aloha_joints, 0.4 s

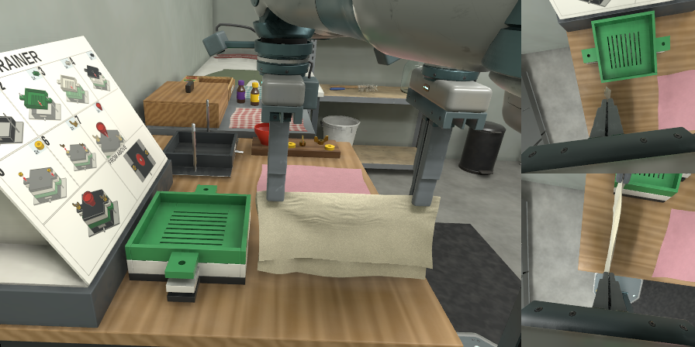R joints 88 -7 -85 112 90 -95 119, 365 154 158, 0 0 -100, -1 -100 0, 2. L joints 93 36 -91 109 93 -90 73, 571 155 158, 0 0 -100, -1 -100 0, 2. Torso joints 682. Base. Camera 593 637 406, 0 -91 -42, -100 -1 3
[1.631, 0.629, -1.590, 1.903, 1.615, -1.570, 1.267, 0.01, 1.543, -0.117, -1.486, 1.954, 1.575, -1.663, 2.076, 0.01, 0.682, 0.000, 0.000, 0.000]

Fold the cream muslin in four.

[1.602, 0.600, -1.603, 1.895, 1.583, -1.549, 1.289, 0.00, 1.514, -0.084, -1.518, 1.993, 1.539, -1.647, 2.080, 0.00, 0.681, 0.000, 0.000, 0.000]
